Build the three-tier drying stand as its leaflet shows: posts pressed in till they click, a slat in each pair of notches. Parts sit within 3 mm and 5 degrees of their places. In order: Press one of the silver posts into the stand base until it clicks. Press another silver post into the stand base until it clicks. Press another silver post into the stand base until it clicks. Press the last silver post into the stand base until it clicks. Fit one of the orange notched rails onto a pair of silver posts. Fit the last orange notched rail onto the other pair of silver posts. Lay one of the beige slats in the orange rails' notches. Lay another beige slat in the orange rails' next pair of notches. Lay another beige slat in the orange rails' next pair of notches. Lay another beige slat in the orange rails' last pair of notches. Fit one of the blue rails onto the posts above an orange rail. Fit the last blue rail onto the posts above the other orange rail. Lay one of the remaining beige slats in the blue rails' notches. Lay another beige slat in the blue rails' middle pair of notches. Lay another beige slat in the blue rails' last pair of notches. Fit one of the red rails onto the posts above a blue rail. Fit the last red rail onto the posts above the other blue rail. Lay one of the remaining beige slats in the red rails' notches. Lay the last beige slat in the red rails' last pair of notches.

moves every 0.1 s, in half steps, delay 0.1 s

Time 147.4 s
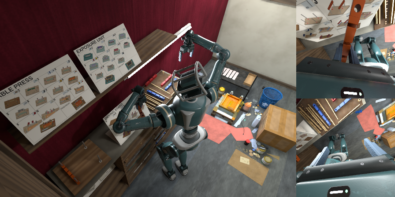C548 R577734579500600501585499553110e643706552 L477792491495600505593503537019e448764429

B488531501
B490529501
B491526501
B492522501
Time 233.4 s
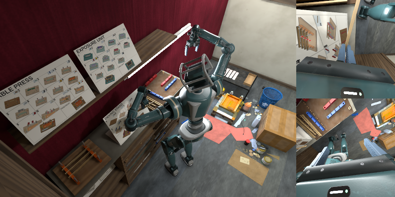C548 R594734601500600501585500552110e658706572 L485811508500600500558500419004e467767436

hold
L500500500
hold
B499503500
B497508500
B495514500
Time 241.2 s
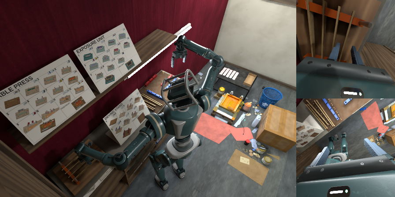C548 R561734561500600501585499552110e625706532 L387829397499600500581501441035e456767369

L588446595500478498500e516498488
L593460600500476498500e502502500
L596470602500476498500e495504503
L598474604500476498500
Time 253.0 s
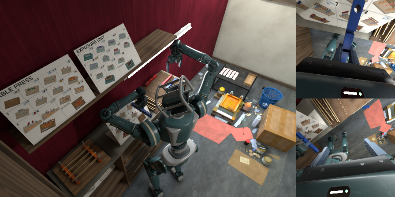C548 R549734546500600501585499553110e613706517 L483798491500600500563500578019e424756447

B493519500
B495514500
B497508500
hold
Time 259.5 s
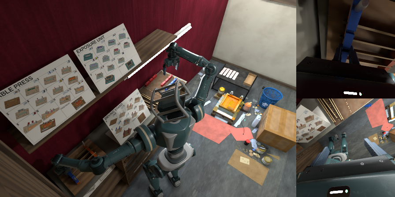C548 R543734538500600501585500553110e607706510 L351839379498600500563501577019e423766363

hold
hold
L500498500
hold
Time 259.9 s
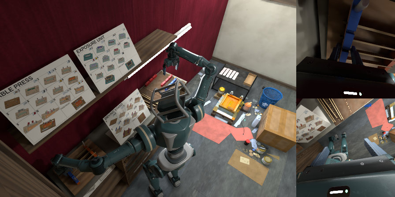C548 R543734538500600501585500553110e607706509 L351839379499600500563501577033e423766363

hold
hold
L500484500
L500466500
L505444503
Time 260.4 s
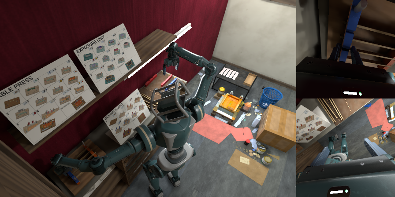C548 R543734538500600501585499553110e607706509 L351836379499600500563501577033e423766363

L517432511500500500503
L541442530e524488467
L568462553500500500503e534488458
L590480569e538488457
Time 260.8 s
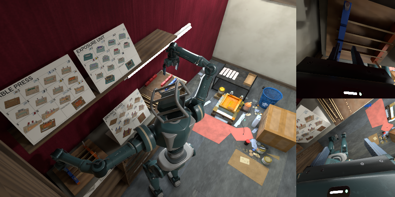C548 R543734538500600501585499553110e607706509 L357824384498600500563501577038e426764358

L602486577500500498500
L604480581
L604474581
L604470579
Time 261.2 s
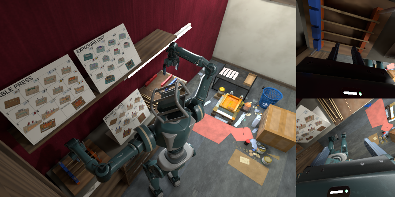C548 R543734538500600501585499553110e607706509 L377820400498600500563501577038e433761351

L604468579500500498500e502504498
L603470581
L599472586
L598480590
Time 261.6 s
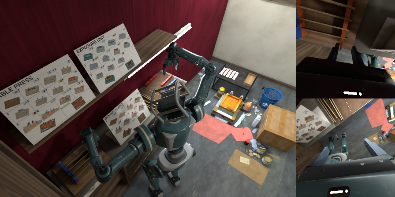C548 R543734538500600501585499553110e607706509 L399813417498600500563501577038e434761350

L593486595
L590492600
L584496601
L574500591
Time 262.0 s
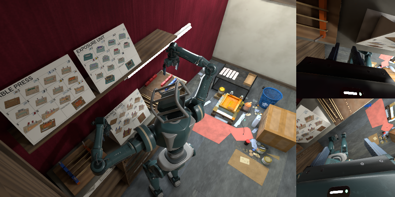C548 R543734538500600501585499553110e607706509 L418810437499600500563501577038e425764361

L561500577500500500500
L542500555
L528500535e481502545
L511500516e495500517
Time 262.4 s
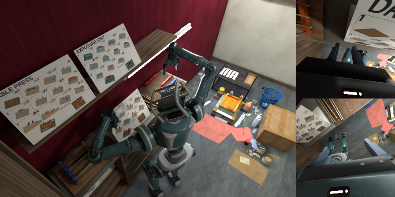C548 R543734538500600501585499553110e607706509 L429810452499600500563501577038e415770379

Le497498505
hold
L500500500
hold
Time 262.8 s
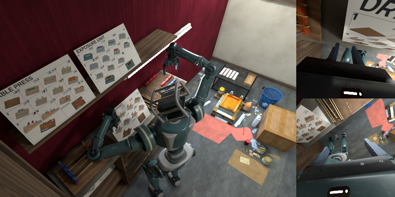C548 R543734538500600501585499553110e607706509 L430810453499600500563501577038e414769382

hold
B501498500
B502495500
B503492500
B504488500
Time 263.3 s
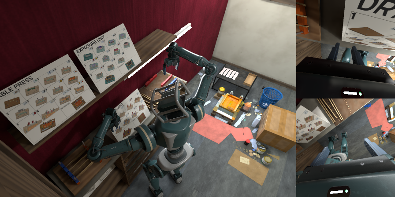C548 R544734539500600501585499553110e608706510 L431810454499600500563501577038e414769382

B505485500
B507482500
B508479500
B509476500
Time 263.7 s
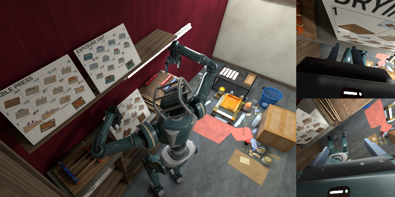C548 R548734544500600501585499553110e611706515 L435810460499600500563501577038e418769387

B510473500
B511471499
B512468499
B513466500
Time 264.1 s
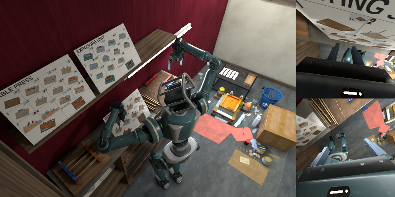C548 R556734554500600501585499553110e619706525 L443810470499600500564501577038e425769397

B513465500
B513464500
B514462500
B515460500
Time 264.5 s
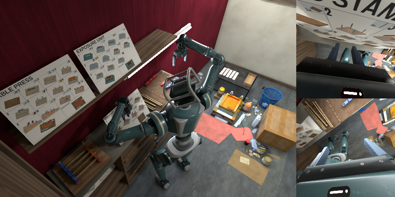C548 R565734567500600501585499553110e628706537 L453810483499600500563501577038e435769410

B515460499
B515460499
B515460500
B515459500
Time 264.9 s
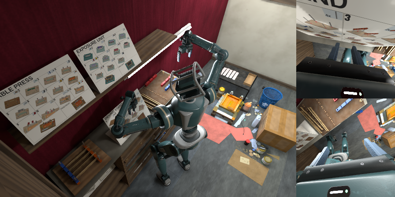C548 R577734582500600501585499553110e639706551 L464810497499600500564501577038e445769424

B515460500
B515461500
B514462500
B513464499
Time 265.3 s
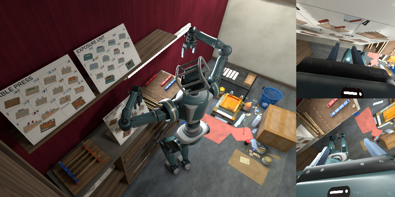C548 R587734596500600501585500553110e650706566 L475810512499600500564501577038e456769439

B513465499
B513467500
B512469500
B511472500
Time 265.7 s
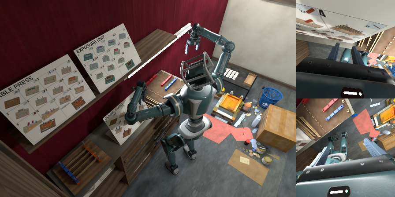C548 R597734609500600501585500553110e660706579 L484810525499600500564501577038e466769452

B509474500
B508477500
B507479500
B507482500
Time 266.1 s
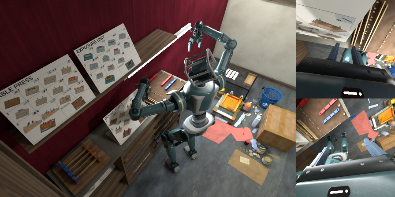C548 R604734617500600501585500553110e667706588 L491810533499600500564501577038e473769461

B506486500
B504490500
B503493500
B501496500
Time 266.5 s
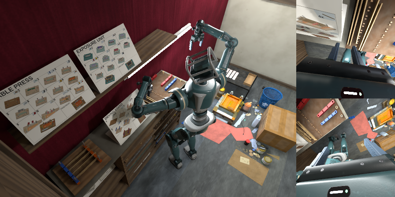C548 R607734622500600500585500553110e671706593 L494810538499600500564501577038e477769466

hold
hold
hold
hold
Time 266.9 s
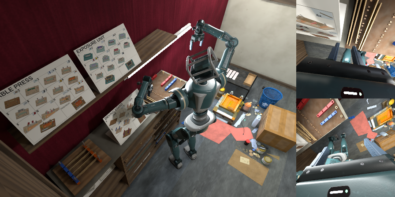C548 R608734622500600501585499553110e672706594 L495810538499600500564501577038e478769467

hold
L511500512500506500500
L523500530500512500500
L540500555500520500500
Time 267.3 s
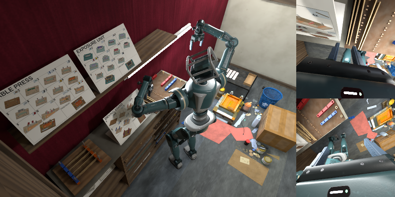C548 R608734622500600501585499553110e672706594 L496810540499600500566501575038e478770468

L557500574500528500500
L570500591500540500500
L579500602500546500500e500508645
L584502609500550500500e513488647
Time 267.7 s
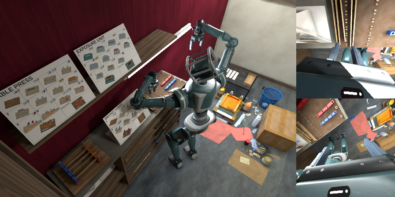C548 R608734623500600501585499553110e672706594 L509810557499600500582501558038e474773489

L584502609500550500500e525484640
L582508607500552498500
L579518604500556498500
L574534599502558500500
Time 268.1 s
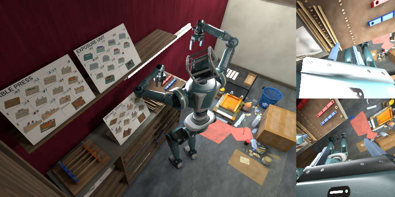C548 R608734623500600501585499553110e672706594 L526812580499600499597501523038e479771520

L571546595502558500500
L571556593502558498500
L571558595502558498500
L572558597502558498500
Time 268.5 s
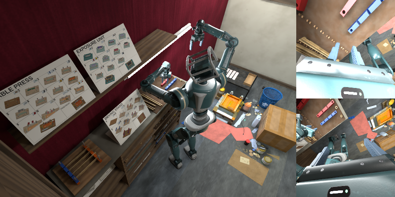C548 R608734623500600501585499553110e672706594 L542822600500600499598500481038e492775541

L569552596502556500500
L560540581502552500500
L544528562502542500500
L530522543502526498500
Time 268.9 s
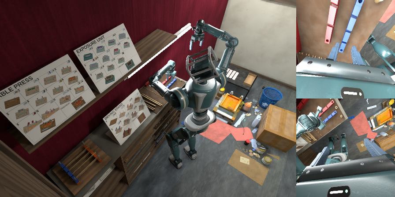C548 R608734623500600501585499553110e672706594 L555831618499600499584500445038e510778556

L518518527502512498500
L507510513
L501504506
hold
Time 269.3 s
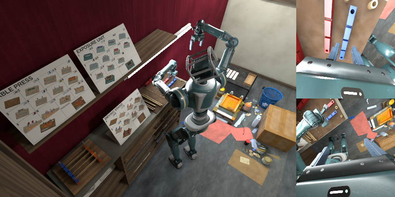C548 R608734623500600501585499553110e672706594 L559834623500600500579500438038e518779561

hold
hold
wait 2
L500514500
L502530500
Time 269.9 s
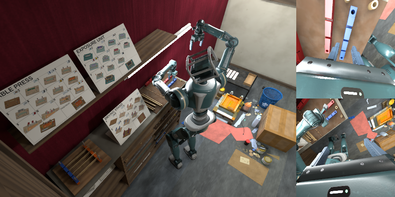C548 R608734623500600501585499553110e672706594 L559834623500600500579500438038e518779560

L502550502502498500500
L502560502
L502558500
L500548500
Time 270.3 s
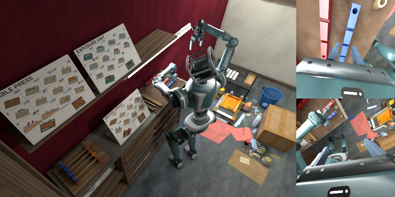C548 R608734623500600501585499553110e672706594 L559845623500600501579500439038e519783560

L500534500
L500522502
hold
L500502500
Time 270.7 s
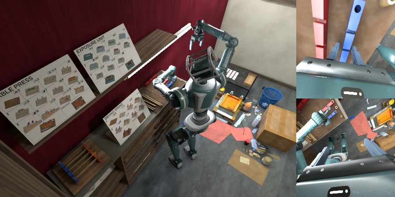C548 R608734623500600501585499553110e672706594 L559852623500600501579500439038e520787560

hold
L500500500500500500462
hold
hold
hold
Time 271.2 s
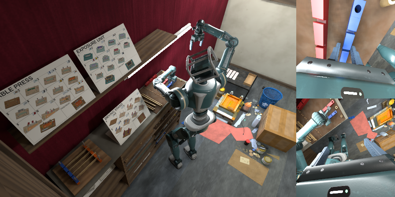C548 R608734623500600501585499553110e672706594 L559852623500600501579500439028e520787560

hold
hold
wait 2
L500486500
L500468500
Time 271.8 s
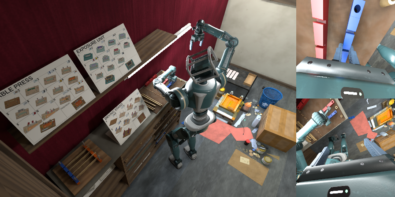C548 R608734623500600501585499553110e672706594 L559851623500600501579500439019e520787560

L500450498
L497440495
L488438482
L475440467
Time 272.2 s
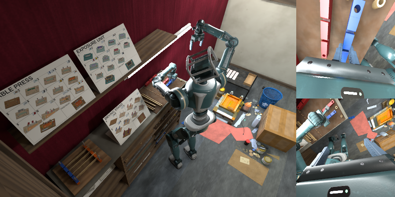C548 R608734623500600501585500553110e672706594 L559841623500600501579500439019e518783560

L463440449
L451436433
L442430420
L439426415
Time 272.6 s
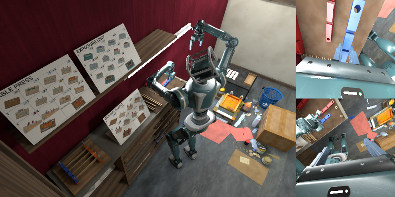C548 R608734623500600501585500553110e672706594 L550827611501600501579500439019e506777553

L441424414
L442426418
L450434429
Re500502500 L459444441e462456445
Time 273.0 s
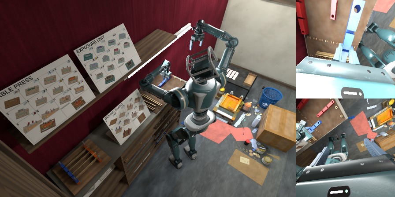C548 R608734623500600501585500553110e672706594 L538812594501600502579500439019e491770539

L470462457e475462460
L480476474e484474471
L491488488e493490487
Le500496498
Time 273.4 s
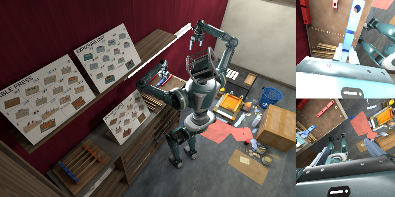C548 R608734623500600501585499553110e672706594 L533804586501600501579500439019e484764530

hold
hold
hold
B499502500
B498506500
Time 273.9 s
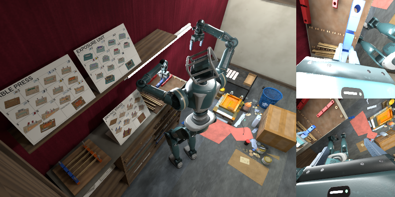C548 R608734623500600501585499553110e672707594 L533804585501600501579500439019e484763530

B496511500
B494515500
B492519500
B491523500
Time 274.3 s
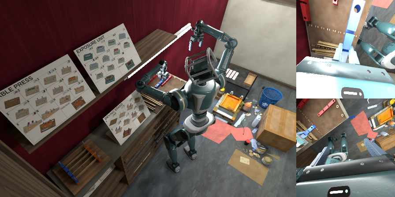C548 R605734619500600501585500553110e669707591 L530804582501600501579500439019e482763526

B490527500
B489530500
B488532499
B487534499
